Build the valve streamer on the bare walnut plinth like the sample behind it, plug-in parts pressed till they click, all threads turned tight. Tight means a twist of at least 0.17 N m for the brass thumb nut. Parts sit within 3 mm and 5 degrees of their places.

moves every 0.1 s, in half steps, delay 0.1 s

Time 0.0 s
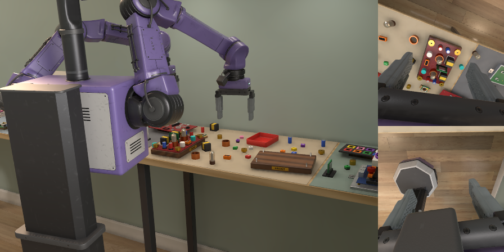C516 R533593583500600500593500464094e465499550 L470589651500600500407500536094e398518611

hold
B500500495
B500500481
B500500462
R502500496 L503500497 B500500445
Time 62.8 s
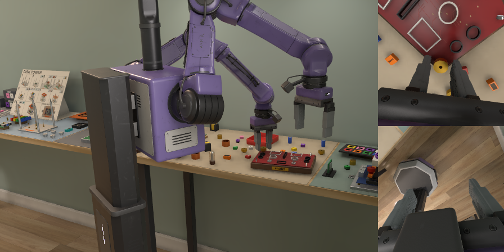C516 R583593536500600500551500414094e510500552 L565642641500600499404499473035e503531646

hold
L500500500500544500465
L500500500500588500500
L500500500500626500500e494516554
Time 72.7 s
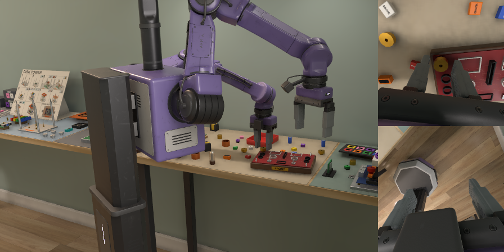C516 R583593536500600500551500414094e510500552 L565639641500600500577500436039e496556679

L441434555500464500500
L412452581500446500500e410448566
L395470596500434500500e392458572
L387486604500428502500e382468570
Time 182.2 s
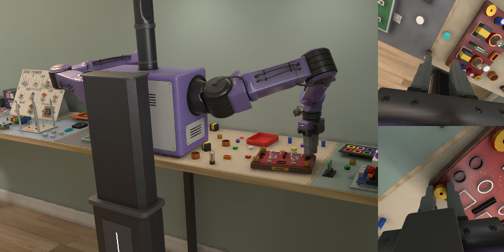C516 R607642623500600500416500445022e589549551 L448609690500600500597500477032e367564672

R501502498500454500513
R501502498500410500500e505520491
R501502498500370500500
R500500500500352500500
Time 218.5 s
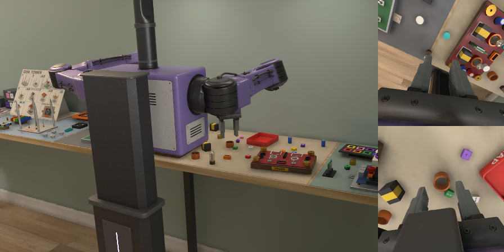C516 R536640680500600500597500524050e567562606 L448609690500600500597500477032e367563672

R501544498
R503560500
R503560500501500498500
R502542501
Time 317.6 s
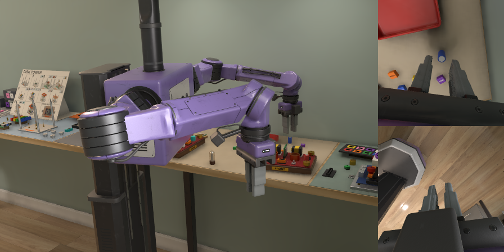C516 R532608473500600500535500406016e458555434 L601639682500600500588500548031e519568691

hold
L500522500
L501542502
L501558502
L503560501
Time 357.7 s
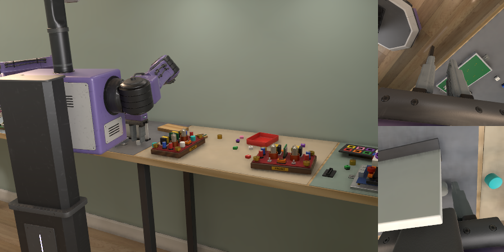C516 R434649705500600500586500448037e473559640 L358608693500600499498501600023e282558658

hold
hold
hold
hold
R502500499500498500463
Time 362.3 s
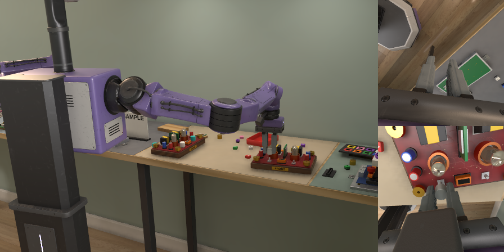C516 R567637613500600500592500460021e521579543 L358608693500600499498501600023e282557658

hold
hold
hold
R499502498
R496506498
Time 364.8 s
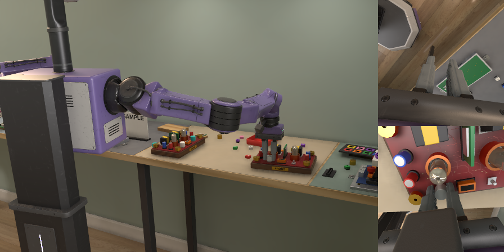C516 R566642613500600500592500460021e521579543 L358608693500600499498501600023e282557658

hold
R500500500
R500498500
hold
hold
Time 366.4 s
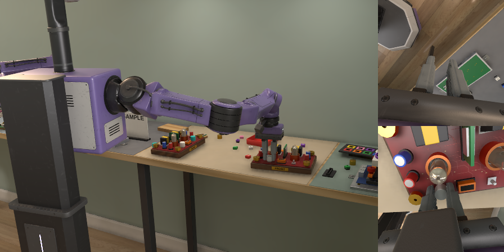C516 R566642613500600500592500460021e521579542 L358608693500600499498501600023e282557658

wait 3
R499498498500500500510
R499498498500500500508
hold
R500482500
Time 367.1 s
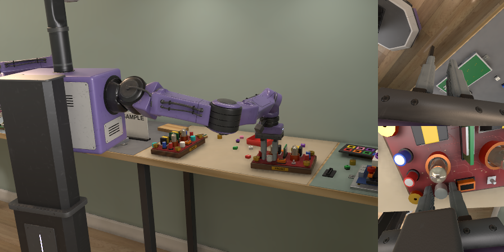C516 R566642612500600500592500460029e520580542 L358608693500600499498501600023e282557658

R501454502
R491422508
R472396520
R445400537500502500500
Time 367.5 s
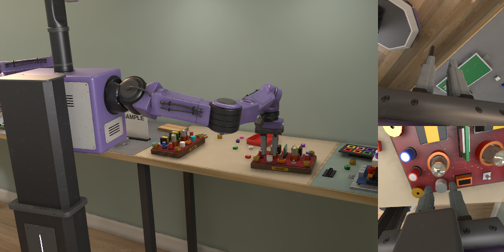C516 R565633613500600500592500460029e521579542 L358608693500600499498501600023e282557658

R419418558
R396448575498504501500
R382472583498504501500
R375490587498504501500
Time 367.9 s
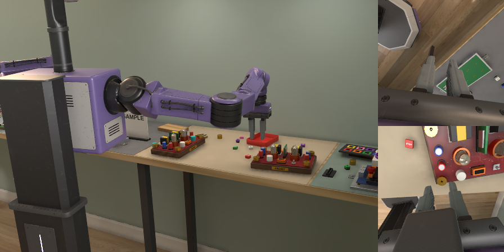C516 R552622623500600500591500459029e522574545 L358608693500600499498501600023e282557658

R373498588500504500500
R371502589501504502500
R371504589501504502500
R371504589501504502500
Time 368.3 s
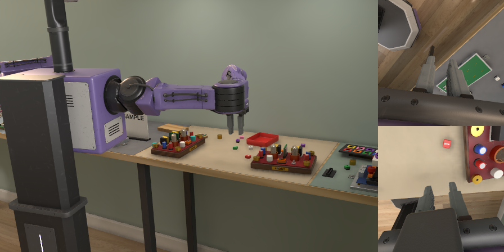C516 R533622636501600500590499457029e525564553 L358608693500600499498501600023e282557658

R371504589501504502500
R370504590501504502500
R370502590501504502500
R370502590501504502500
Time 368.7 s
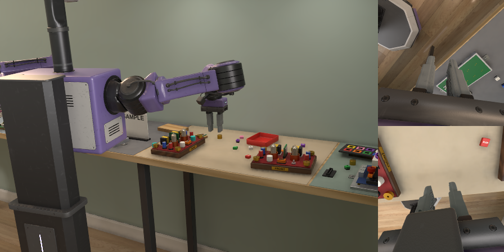C516 R514623650501600499589499455029e526551569 L358608693500600499498501600023e282557658

R371502592501504502500
R371502592501504502500e461446630
R371504592501504502500e453456629
R371504592501504502500e446468627
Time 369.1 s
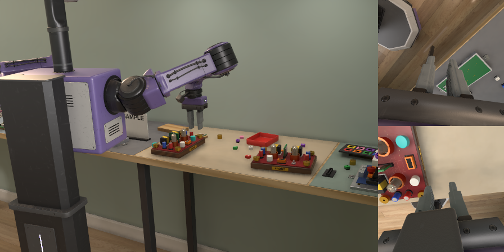C516 R495623663501600499588499453029e520542588 L358608693500600499498501600023e282557658

R371504592501504502500e436474624
R371502592501504502500e428480621
R371502592503504500500e421488616
R371506592503504500500e416496612
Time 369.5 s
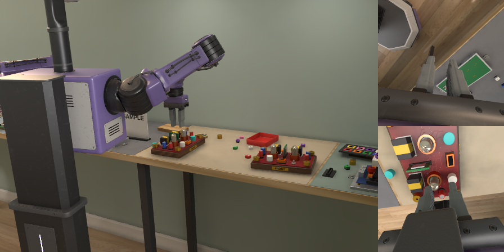C516 R476623677501600499587499451029e510538607 L358608693500600499498501600023e282557658

R371514589503504500500e411508609
R382534583503504503500
R397560573503504503500
R426576555
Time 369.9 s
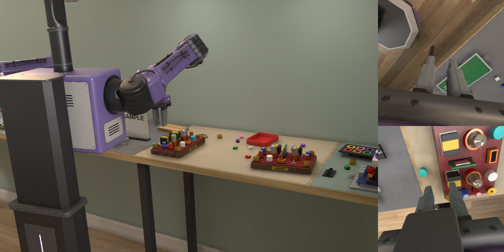C516 R458627689500600499586499449029e497540623 L358608693500600499498501600023e282557658

R455582534
R481566518
R495542507e493524513
Re501514504
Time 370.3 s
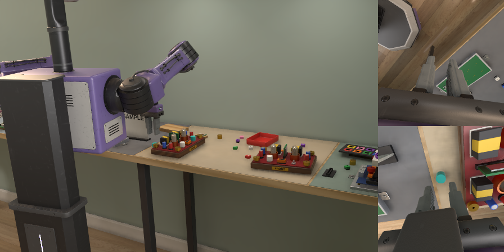C516 R453638693500600499586500449029e492546629 L358608693500600499498501600023e282557658

hold
hold
hold
R501526502500500500508
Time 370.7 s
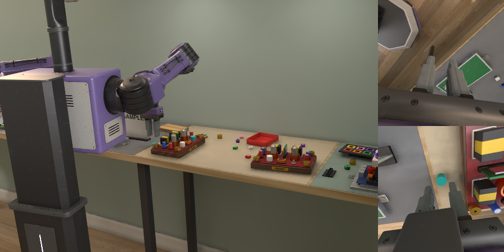C516 R453639693500600500586500449029e492547629 L358608693500600499498501600023e282557658

R501550502
R503568500e494538515
R503568500502502499500e494540515
R502550499
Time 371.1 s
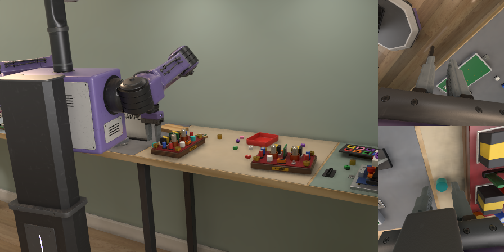C516 R453646693500600499586500449037e491551631 L358608693500600499498501600023e282557658

hold
hold
hold
hold
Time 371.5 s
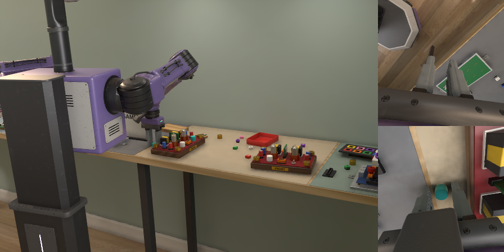C516 R453650693500600500585500448037e491553631 L358608693500600499498501600023e282557658

R500500500500500500463
hold
hold
hold
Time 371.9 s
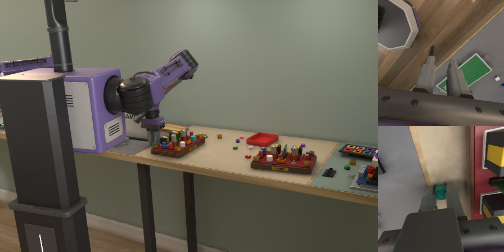C516 R453650693501600500585500448021e491553631 L358608693500600499498501600023e282557658

R500496500
R500472500
R502442499
R506404495
R518378488e525434461
R541374472500498500500e544434443
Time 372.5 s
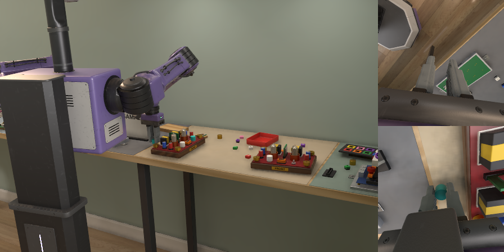C516 R453642693500600501585500448021e492546629 L358608693500600499498501600023e282557658

R569386454e563442425
R596418435498496501500e578454408
R615448422e586472399
R627474415497496500500e588490392
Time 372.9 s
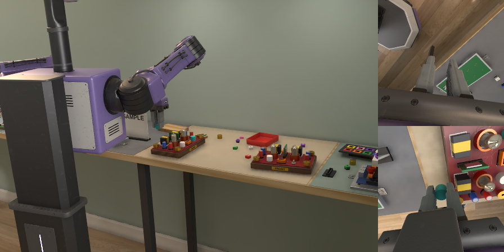C516 R463625687500600501586500449021e503538616 L358608693500600499498501600023e282557658

R631488411497496500500e584504388
R634496411499496498500e579514382
R635498409499496498500e572522377
R633500410499496498500e564528376
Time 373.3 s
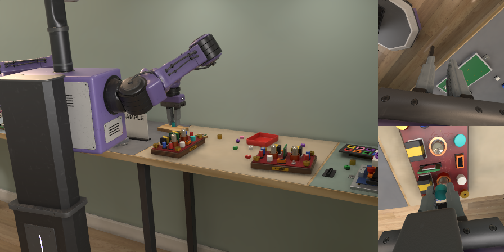C516 R482623674500600501587500451021e515539599 L358608693500600499498501600023e282557658

R635500409e556536375
R633500410497496500500e547544374
R633502410
R633502410497496500500
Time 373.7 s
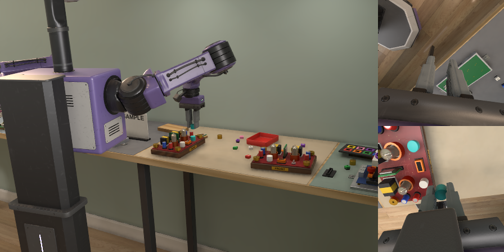C516 R502622661500600501588500452021e523545580 L358608693500600499498501600023e282557658

R635502409499496498500
R635502409499496498500
R635502409499496498500
R635502409499496498500
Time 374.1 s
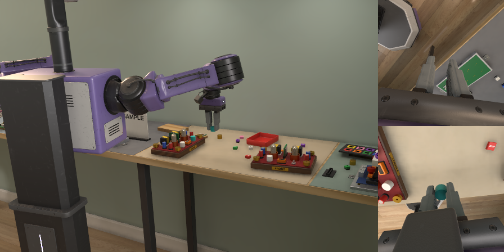C516 R522622648500600501589501454021e526555562 L358608693500600499498501600023e282557658

R635502409497496500500
R635502409497496500500
R635502409497496500500
R635502409499496498500
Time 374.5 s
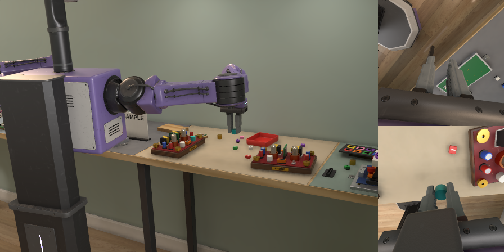C516 R542622634500600501590501456021e525567551 L358608693500600499498501600023e282557658

R635502409499496498500
R633502407499496498500
R633502407
R635508409499496498500
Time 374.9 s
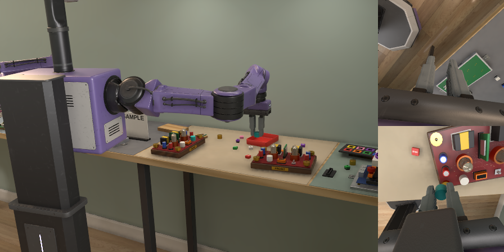C516 R562622621500600501591501458021e523573546 L358608693500600499498501600023e282557658

R631520411
R616544421499496498500
R595568433
R563580454
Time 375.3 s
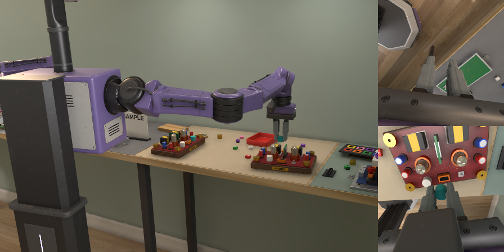C516 R580625609499600501591501459021e523572547 L358608693500600499498501600023e282557658

R537576473
R518554488
R508532494499500498500
hold
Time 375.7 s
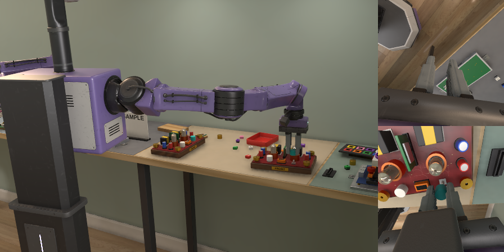C516 R586636605500600501592500460021e524570549 L358608693500600499498501600023e282557658

hold
hold
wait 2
R500502500
R500506500
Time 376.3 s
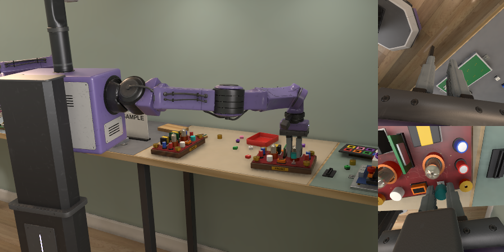C516 R587637604500600500592500460021e524570549 L358608693500600499498501600023e282557658

R500512500
R500514500
R499516498
R500516500
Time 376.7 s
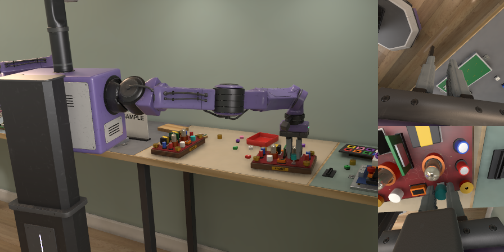C516 R587639604500600500592500460021e524569550 L358608693500600499498501600023e282557658

R500516500
R500516500
R500516500
R500516500
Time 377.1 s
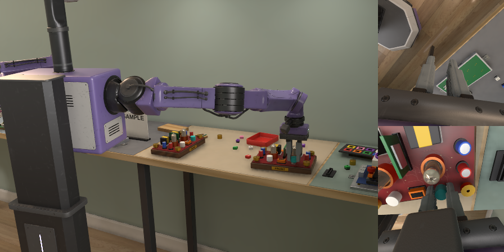C516 R587641604500600500592500460021e525569550 L358608693500600499498501600023e282557658

R500516500
R500520500
R500524500
R500530500
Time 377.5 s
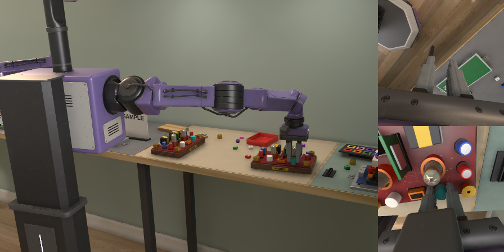C516 R587642604501600500592499460021e525568551 L358608693501600499498501600023e282557658

R499534498
R503504500
hold
hold
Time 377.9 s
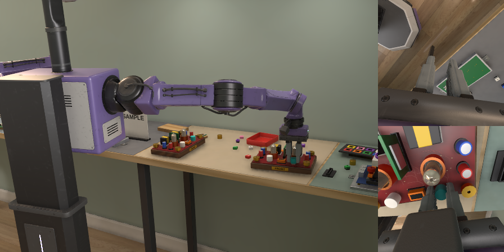C516 R587642604500600500592500460021e525568551 L358608693501600499498501600023e282557658

hold
hold
hold
R500500503
R500498503
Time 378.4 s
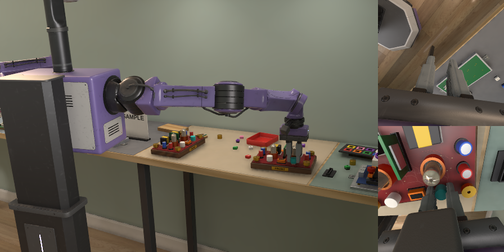C516 R587642604500600500592500460021e525568551 L358608693501600499498501600023e282557658

hold
hold
hold
hold
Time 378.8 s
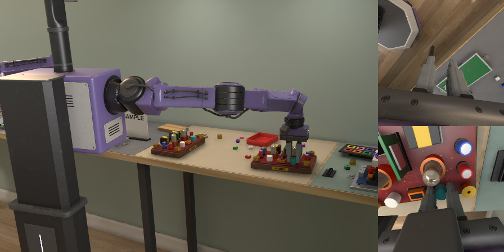C516 R587642604500600500592500460021e525568551 L358608693500600499498501600023e282557658

R500496503
R500494503
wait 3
R500498500500500500500
hold
hold
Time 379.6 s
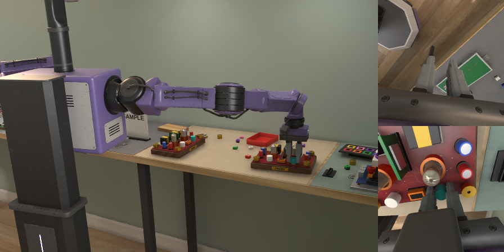C516 R587642604500600500592500460021e525569550 L358608693500600499498501600023e282557658

hold
R500500500
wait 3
R500500500500500500510
R500500500500500500508
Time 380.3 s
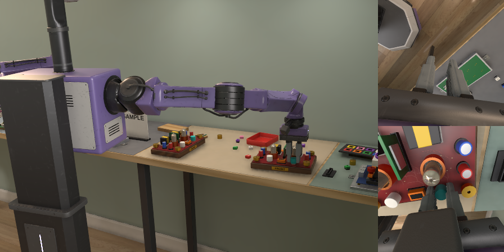C516 R587642604500600500592500460026e525568551 L358608693500600499498501600023e282557658

hold
R500482500
R500452500
R485422491501498502500
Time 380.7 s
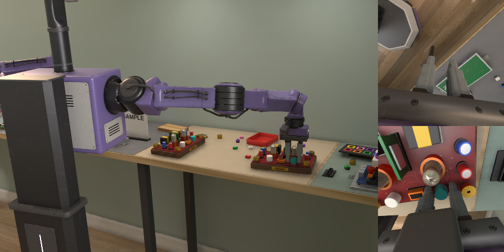C516 R587640604500600500592500460029e524569550 L358608693500600499498501600023e282557658

R467402475
R444398453
R427400433
R418406418499502498500
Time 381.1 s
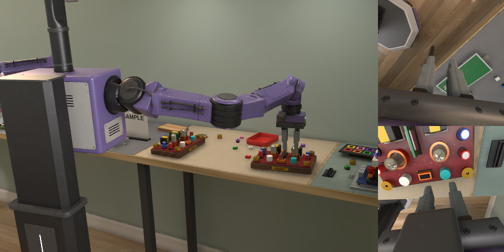C516 R580626600499600501592501461029e520580542 L358608693500600499498501600023e282557658

R411412410
R409416407
R406418409e441486409
R411424415e443456407
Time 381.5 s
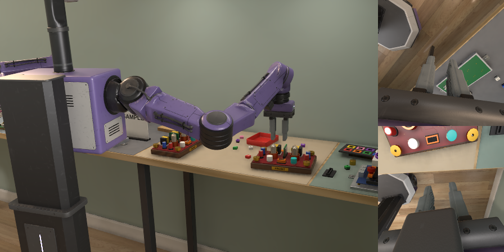C516 R567613587500600502592500460029e512587530 L358608693500600499498501600023e282557658

R418432425e445440413
R437448445e457444434
R461468468
hold
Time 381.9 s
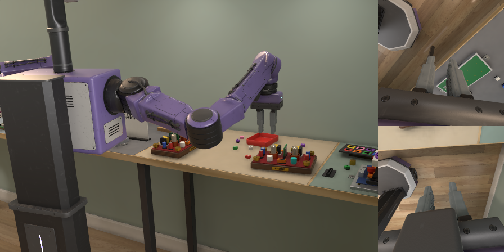C516 R556604577501600501591500460029e504579518 L358608693500600499498501600023e282557658

hold
hold
hold
hold
